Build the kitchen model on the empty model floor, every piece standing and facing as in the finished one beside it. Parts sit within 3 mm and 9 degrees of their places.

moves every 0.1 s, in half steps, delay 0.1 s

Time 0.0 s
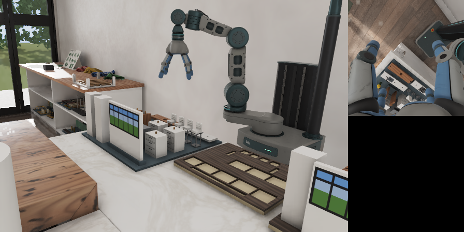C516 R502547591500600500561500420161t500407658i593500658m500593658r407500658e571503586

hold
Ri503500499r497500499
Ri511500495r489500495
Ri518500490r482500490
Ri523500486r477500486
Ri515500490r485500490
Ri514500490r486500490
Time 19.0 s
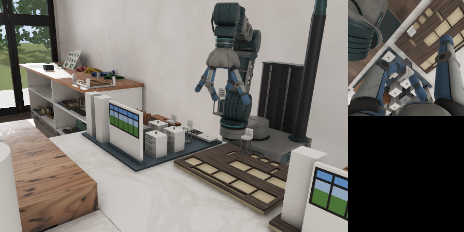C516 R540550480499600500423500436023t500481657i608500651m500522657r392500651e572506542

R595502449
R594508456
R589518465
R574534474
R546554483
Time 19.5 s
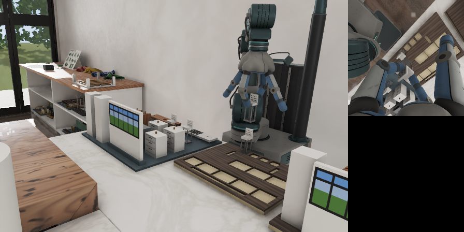C516 R564552468499600500423499436023t500481657i609500651m500522657r392500651e576506537

R521570491
R505582496e510504507
R501582498e513504506
R502574501
R499560502
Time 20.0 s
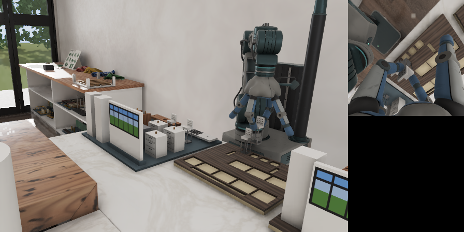C516 R568572467500600500423500436023t500481657i609500651m500522657r391500651e578507538

R499542502500502500500
R500526500
R500512500
hold
hold
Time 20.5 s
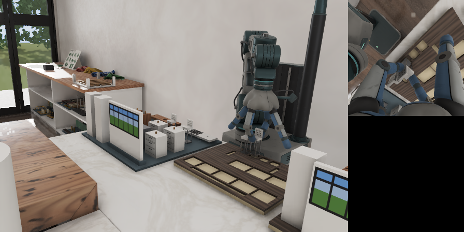C516 R568580467500600500423500436023t500481657i609500651m500522657r391500651e578507538

hold
R502500501
R503502502500498500500
R503504500
R501506498
R500510500
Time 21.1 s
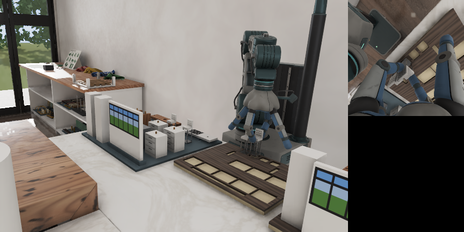C516 R569581467500600500423500436023t500481657i609500651m500522657r391500651e578507538

R500510503
R499508502
R500506500
hold
hold
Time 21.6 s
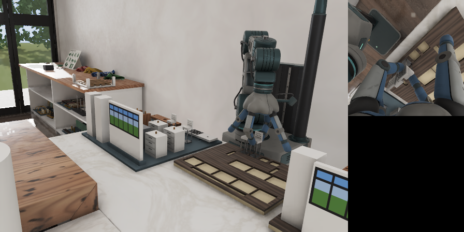C516 R569583467500600500423500436023t500481657i609500651m500522657r391500651e578507538

Rt500507496m500489495
Rt500502499m500496499
Rt500499500m500501500
Rt500497500m500503500
Rt500495500m500505500
Rt500492500i507500495m500506500r493500495
Rt500494500i511500492m500503500r489500492
Rt500497500i508500494r492500494
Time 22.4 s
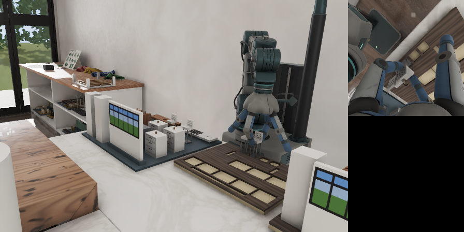C516 R569583467500600500423500436033t500475657i610500650m500527657r390500650e578507538

Ri506500495m500499500r494500495
Ri506500495r494500495
hold
Ri505500495r495500495
hold
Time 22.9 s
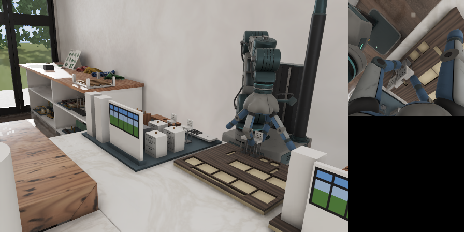C516 R569583467500600500423500436037t500472657i621500641m500528657r379500641e578507538

R500498500t500494500m500506500
R498482499t500490500m500510500
R494464501
R480442508
R464430513
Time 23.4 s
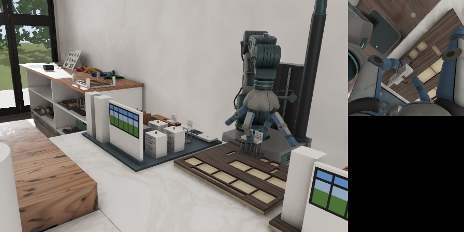C516 R568579467500600500423500436053t500463657i624500638m500536657r376500638e578507538

R436440518
R414460525
R399482532
R394496536
R394510533
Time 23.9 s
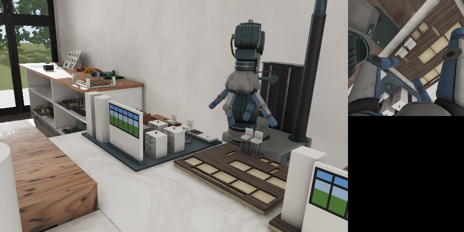C516 R553567472500600500423500436057t500462657i624500638m500538657r376500638e576507540

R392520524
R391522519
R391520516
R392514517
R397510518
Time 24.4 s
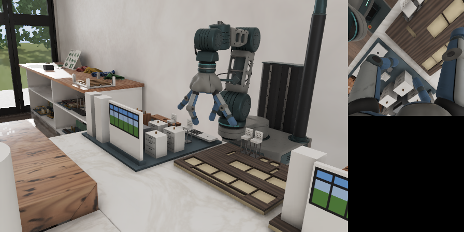C516 R525570479501600500423501436057t500462657i624500638m500538657r376500638e567504535

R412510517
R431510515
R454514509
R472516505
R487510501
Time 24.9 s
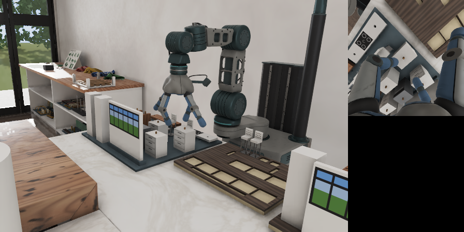C516 R502573483501600500423501436057t500462657i624500638m500538657r376500638e555503530

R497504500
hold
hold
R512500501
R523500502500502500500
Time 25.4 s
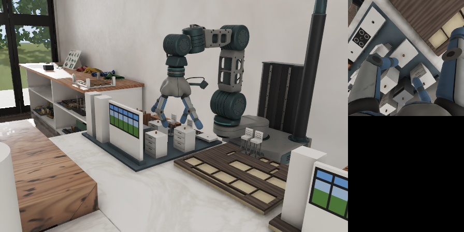C516 R500575484500600500423500436057t500462657i624500638m500538657r376500638e555503530

R535498503
R540500502500502500500
R533500501
R523500502
R512500501
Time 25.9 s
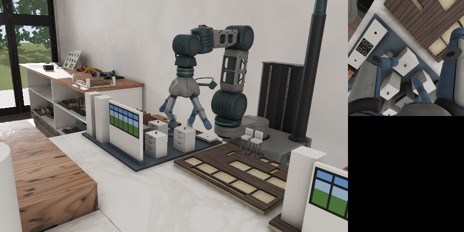C516 R508575484499600500422499437057t500462657i624500638m500538657r376500638e561503533

R504500501
hold
hold
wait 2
R498508499
R497518500
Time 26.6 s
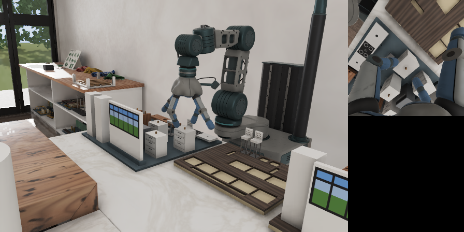C516 R509575484500600500422500437057t500462657i624500638m500538657r376500638e561503534

R499526502
R500528500
R500524500
R500518500
R500508500
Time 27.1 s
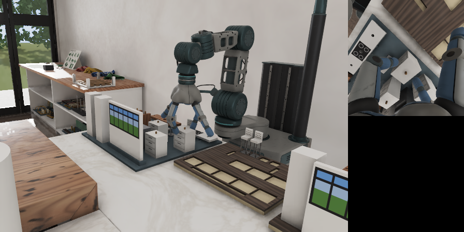C516 R509581484500600500422500437057t500462657i624500638m500538657r376500638e561503533

hold
hold
Rt500505500m500495500
hold
Rt500505500m500495500
Rt500505500m500495500
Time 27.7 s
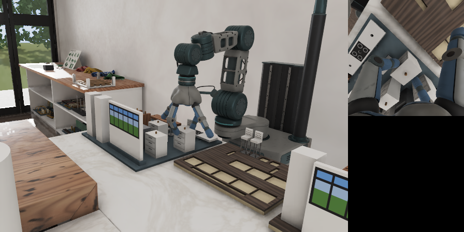C516 R509582484500600500422500437049t500466657i624500638m500534657r376500638e561503533

Rt500505500m500495500
Rt500501500m500499500
Rt500503498i499500501m500494497r501500501
Rt500507497i496500504m500488495r504500504
Rt500510496i493500506m500484494r507500506
Ri493500506r507500506
R501492498i493500506r507500506
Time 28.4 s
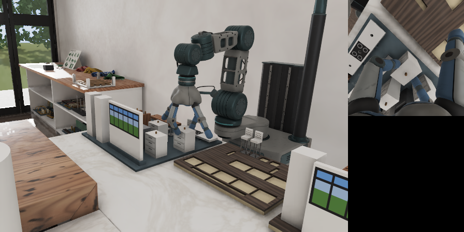C516 R509582484500600500422500437043t500469657i619500642m500531657r381500642e561503533

R503480495i493500505r507500505
R514472480i493500505r507500505
R529472459i494500504r506500504
R542478434i493500505r507500505
R549486417
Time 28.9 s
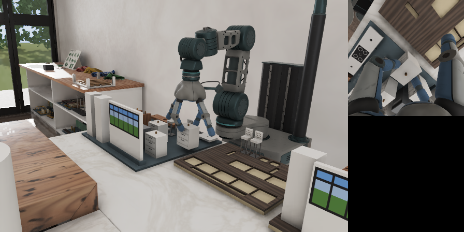C516 R513576478500600500422500437043t500469657i610500649m500531657r390500649e562503532

R547492409
R542498405i501500499r499500499
R539500403i503500498r497500498
R539500400
R541498404497498500500r500500499
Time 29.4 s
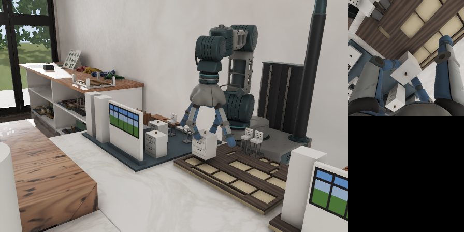C516 R525575454500600501422500437043t500469657i608500651m500531657r392500651e561503517

R542498410
R539500420i499500500r502500501
R534504434r507500504
R525508454i498500501r508500504
R514512473i495500503r506500503
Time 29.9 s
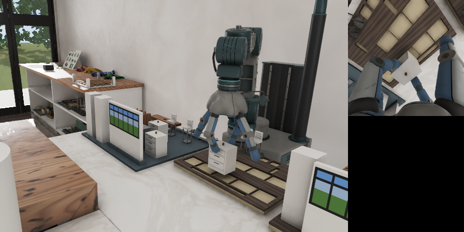C516 R535576432500600500423500436043t500469657i608500651m500531657r396500653e561505500

R506512487i494500504r504500502
R502506494i495500503r503500501
hold
Ri500500499
hold
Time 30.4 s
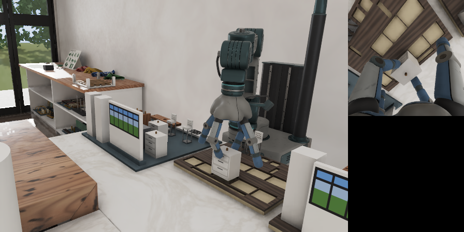C516 R536578429499600500423499436043t500469657i602500654m500531657r403500656e562506497

Ri499500500
Ri495500502
R499498502
hold
hold
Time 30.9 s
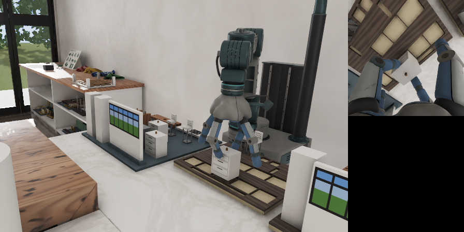C516 R536578430500600500423499436043t500469657i598500655m500531657r403500656e562506497

R499500502
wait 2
R502500501500498500500
R502502501
R500506500
R500510500
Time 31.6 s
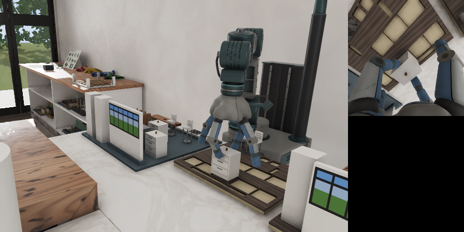C516 R536578430499600500423499436043t500469657i597500656m500531657r403500656e562506497

R500510500
R500506500
R499504502
R499504502
hold
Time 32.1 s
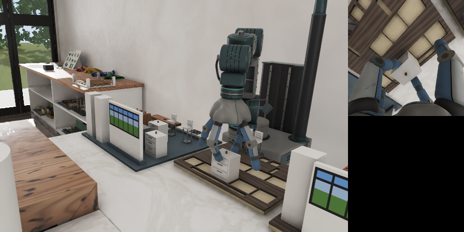C516 R536580430500600500423499436043t500469657i597500656m500531657r403500656e561506497

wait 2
Rt500505498m500492497
Rt500501500m500500501
Rt500498500m500502500
R500500500t500496500m500504500
Rt500495500m500504499
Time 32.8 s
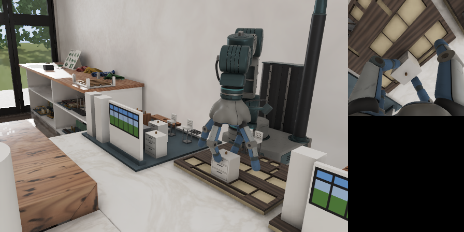C516 R536581430499600500423499436047t500467657i597500656m500533658r403500656e561506497

Ri502500499r498500499
Ri513500493m500503500r487500493
Rt500499500i515500492r485500492
Ri519500488r482500489
Ri516500489r487500491
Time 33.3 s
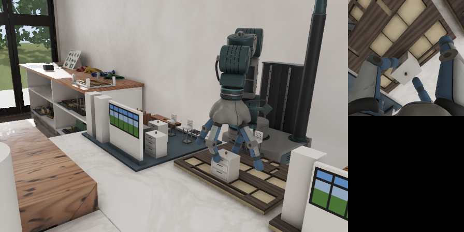C516 R536581430500600500423499436055t500463657i609500650m500537657r391500650e561506497

Ri512500491m500501500r488500491
Ri507500494r492500493
hold
R498492503i502500498
R493478510r499500499
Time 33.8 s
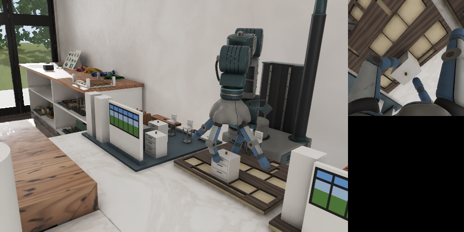C516 R536581430500600500423499436056t500463657i623500639m500538657r377500639e561506497

R480466525
R461462548499498502500
R439470565499498504500
R425482572498498506500
R417496569497496508500
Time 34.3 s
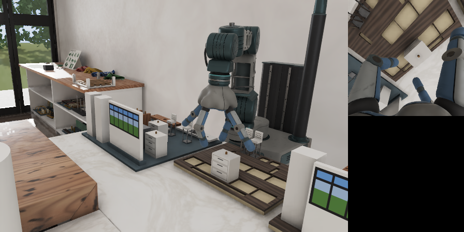C516 R528573439498600499424498435056t500463657i624500638m500538657r376500638e560504505

R411504564497496508500
R407508562497496508500
R407508559497498508500
R411504560497498508500
R415496562497498508500
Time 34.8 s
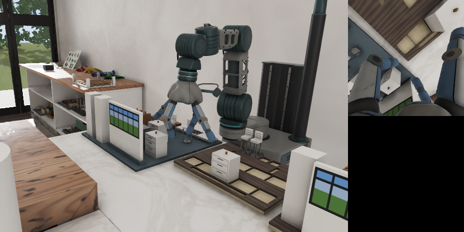C516 R502574457491599495427490433056t500463657i624500638m500538657r376500638e554503515

R425492557498498506500
R438492549499498504500
R455500537499498504500
R471510524
R486512512
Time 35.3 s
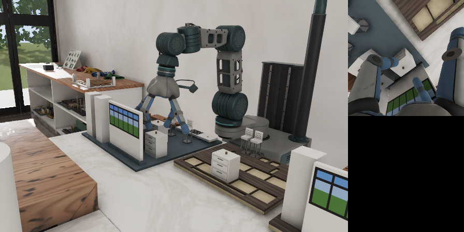C516 R485573470487599493429486431056t500463657i624500638m500538657r376500638e549504521

R495506504
hold
hold
hold
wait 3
R501510498
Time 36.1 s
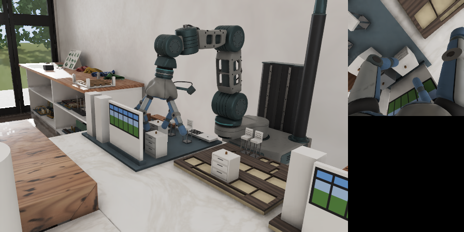C516 R484575471487599493429486431056t500463657i624500638m500538657r376500638e548504521

R501520498
R501530498
R502534501
R502530501
R500520500
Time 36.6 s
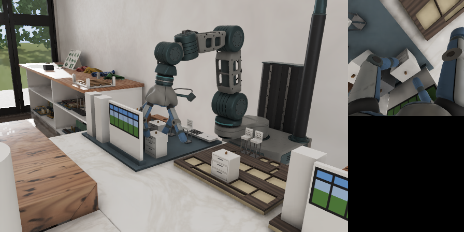C516 R485581471487599493429486431056t500463657i624500638m500538657r376500638e548504521

R500510500
hold
hold
Rt500504500m500496500
hold
Rt500504500m500496500
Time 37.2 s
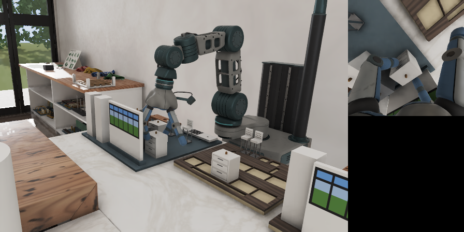C516 R485583471487599493429486431053t500464657i624500638m500536657r376500638e547504521

Rt500504500m500496500
Rt500504500m500496500
Rt500499500m500496500
Rt500502499m500497499
Rt500506498i498500502m500491497r502500502
Rt500511496i494500505m500486494r506500505
Ri493500506m500485494r507500506
Rt500510496i493500506m500485494r507500506
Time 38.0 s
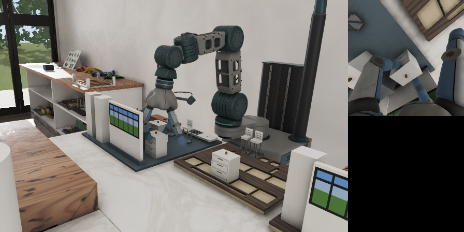C516 R485583471487599493429486431044t500469657i621500641m500532657r379500641e547504521

Ri493500505r507500505
Ri493500505r507500505
Ri493500505r507500505
R500500500500500500500i493500505r507500505
Ri493500505r507500505
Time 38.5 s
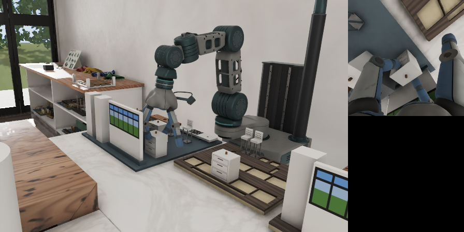C516 R484583471486599493429486431044t500469657i611500649m500531657r386500646e547504521

hold
Rt500509497i502500498r494500496
Ri502500498
Rr494500495
Ri504500497r495500496
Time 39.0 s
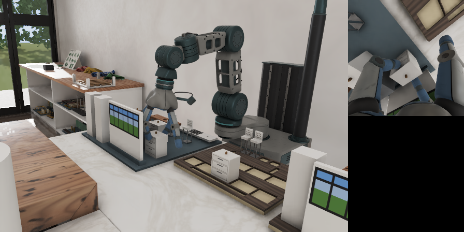C516 R485583471486599494429486431044t500469657i608500651m500531657r382500644e547504521

Ri506500496
Ri506500496
Ri506500496r498500498
Ri505500496r498500498
hold
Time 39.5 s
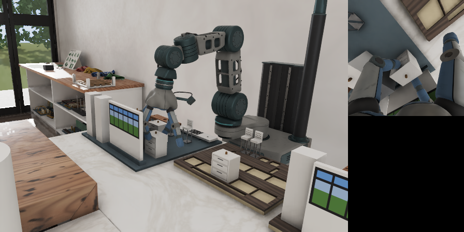C516 R484583471487599493429486431044t500469657i615500646m500531657r378500640e547504521

hold
Ri504500496r498500498
Ri505500496
Ri506500495r498500498
Ri506500495r498500498
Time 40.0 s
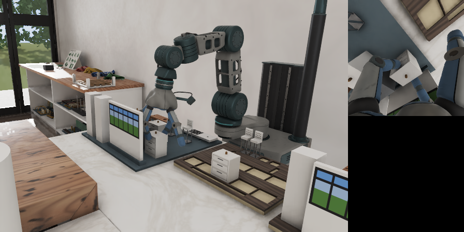C516 R484583471487599493429486431044t500469657i620500641m500531657r376500638e547504521

Rr498500498
Ri503500497r498500498
Ri502500498r498500498
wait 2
R506488495
R516478487
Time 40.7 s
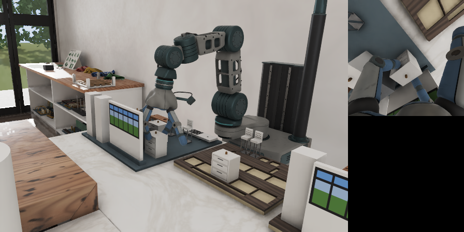C516 R484583471487599493429486431044t500469657i626500636m500531657r373500635e547504521

R538474473
R558476460
R574478447
R580482442
R583486441
